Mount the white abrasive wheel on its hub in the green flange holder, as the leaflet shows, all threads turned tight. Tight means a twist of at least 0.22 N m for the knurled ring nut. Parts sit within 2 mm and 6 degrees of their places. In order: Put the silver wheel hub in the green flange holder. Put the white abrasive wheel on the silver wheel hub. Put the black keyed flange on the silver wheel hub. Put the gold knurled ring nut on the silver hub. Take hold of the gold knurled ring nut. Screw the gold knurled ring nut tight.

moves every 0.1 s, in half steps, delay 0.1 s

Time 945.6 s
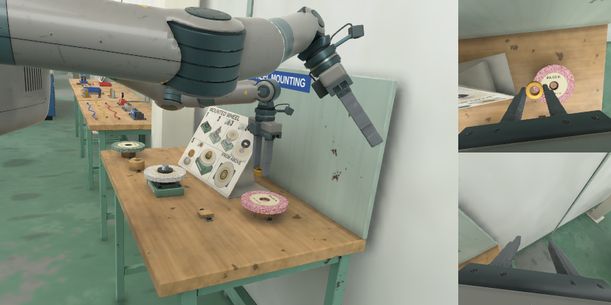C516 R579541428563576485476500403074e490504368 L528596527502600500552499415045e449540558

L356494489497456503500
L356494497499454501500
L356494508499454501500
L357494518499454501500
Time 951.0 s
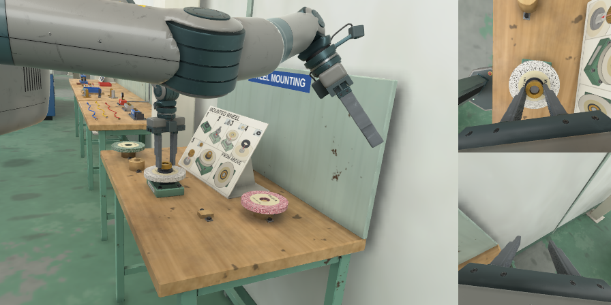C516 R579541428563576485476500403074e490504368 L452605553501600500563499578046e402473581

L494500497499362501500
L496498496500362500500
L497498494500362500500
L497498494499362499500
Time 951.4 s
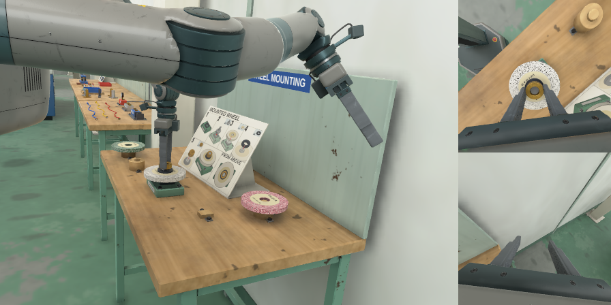C516 R579541428563576485476500403074e490504368 L451605553500600500492500600046e400475582

L499498496499362499500
L497500494500362500500
L499500496499360499500
L497498497500362500500
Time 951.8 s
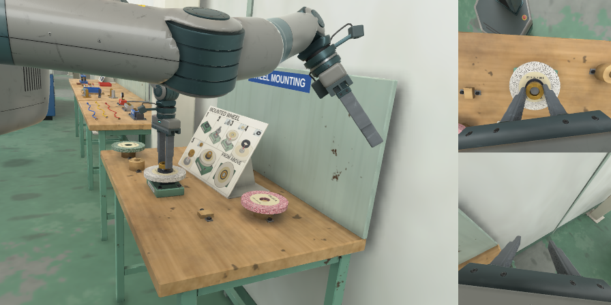C516 R579541428563576485476500403074e490504368 L451605552500600500426500568046e399477582

L499498499499362499500
L499498499499362499500
L497498500499360499500
L497498500500376500500
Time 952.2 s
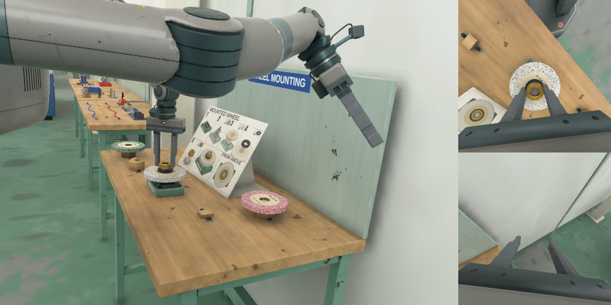C516 R579541428563576485476500403074e490504368 L451605552501600500400501499046e397477582

L496498499500450500500
L496498499500534500500
L496498499500600500500
L496498499501632501500
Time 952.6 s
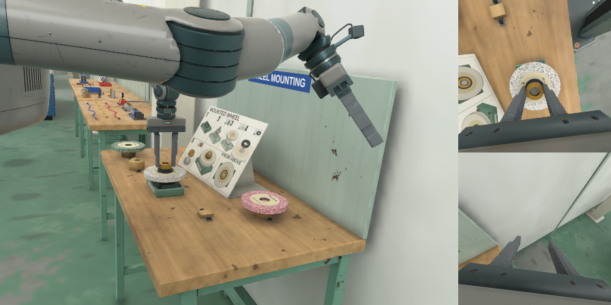C516 R579541428563576485476500403074e490504368 L451605552501600500403501476046e397478582

L497498497501644501500
L497498497503648500500
L497498497501648499500
L499498499500648500500
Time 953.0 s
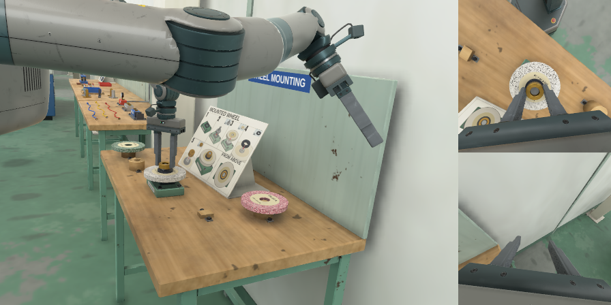C516 R579541428563576485476500403074e490504368 L451605553501600500415501552046e399476582

L499498499501648501500
L500498497501648501500
L500498497501648499500
L500498497501648499500
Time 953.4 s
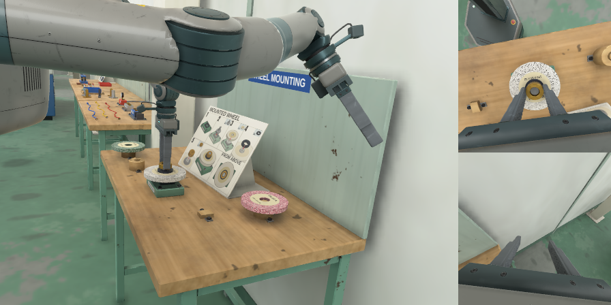C516 R579541428563576485476500403074e490504368 L451605553500600500480500598046e400475582

L499498496500648500500
L499498496501650499500
L499498496501650499500
L500498494501648499500
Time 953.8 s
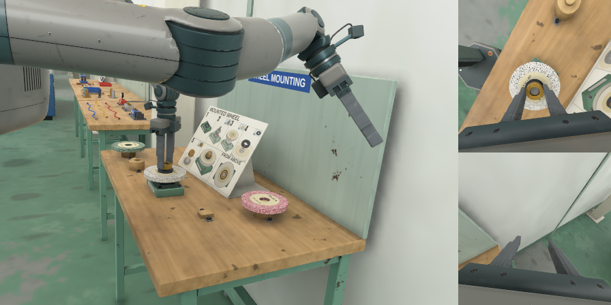C516 R579541428563576485476500403074e490504368 L451605553500600500558500581046e402473581

L499498493500648500500
L499498493500648500500
L499498493500648500500
L499498493500648500500
